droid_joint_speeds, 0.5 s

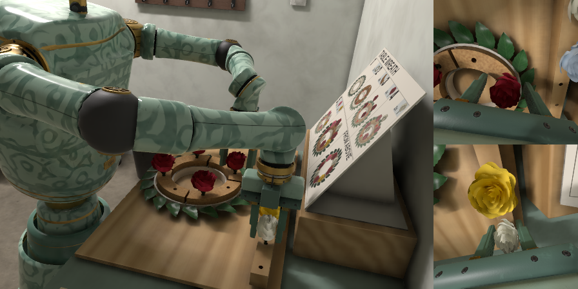R joints 105 25 -103 72 -121 100 -75, 615 -193 67, 1 -12 -99, 100 1 0, 39. L joints 96 22 -90 95 118 -99 -9, 501 41 71, -4 -11 -99, 92 -38 0, 70. Torso joints 229. Base. Camera 647 -760 523, -22 87 -44, 96 26 5

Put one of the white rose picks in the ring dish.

[0.29, 0.00, -0.01, 0.05, 0.09, 0.26, -0.11, 0.72, 0.33, 0.04, 0.05, 0.00, 0.40, -0.20, 0.11, 0.36, 0.000, 0.000, 0.000, 0.000]
